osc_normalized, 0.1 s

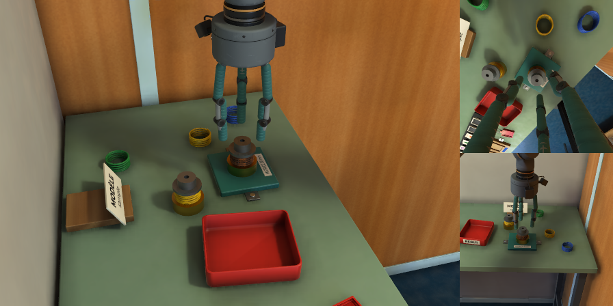R 563 -297 105, 1 1 -100, -25 -97 -1, 60. Camera 761 395 580, -20 -78 -59, -97 25 0

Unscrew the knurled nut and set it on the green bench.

[-0.001, 0.001, -0.043, 0.000, 0.000, 0.000, 0.06]
